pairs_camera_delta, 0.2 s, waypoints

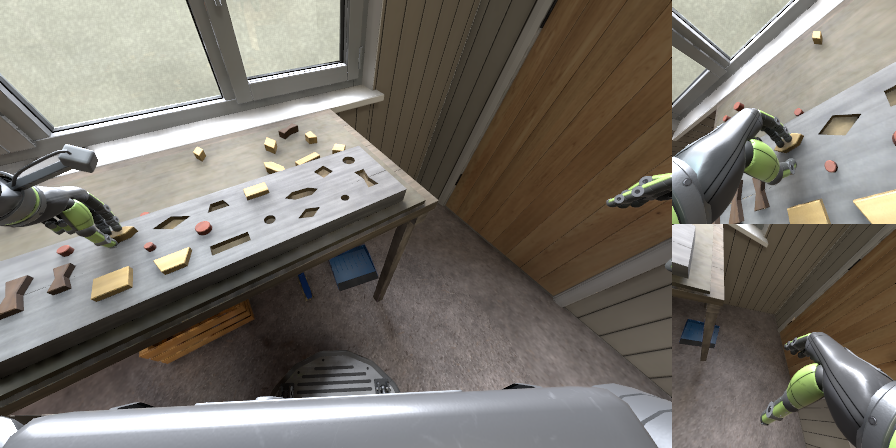R 459 8 331, 0 62 78, 12 -78 62, 96, tips 15 -12 123, 21 106 124, 4 106 125, -13 107 122, -28 104 102. L -425 20 420, 5 66 75, 58 59 -56, 25, tips 15 -27 124, 24 -67 125, 6 -67 125, -10 -40 62, -21 -39 57. Base. Head -2 51. Camera 424, 0 -63 -78

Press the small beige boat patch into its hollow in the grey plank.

R: position x=+1 y=+0 z=+0 rotation rx=+0.0 ry=+0.0 rz=+0.0 | L: position x=+0 y=+8 z=+10 rotation rx=-0.1 ry=-0.1 rz=-0.1 grip=+1 thumb thumb_x=+0 thumb_y=+0 thumb_z=+0 index index_x=+0 index_y=+0 index_z=+0 middle middle_x=+0 middle_y=+0 middle_z=+0 ring ring_x=+0 ring_y=+0 ring_z=+1 little little_x=+0 little_y=+0 little_z=+1 | base forward=+0 left=+0 turn_left=+0.0
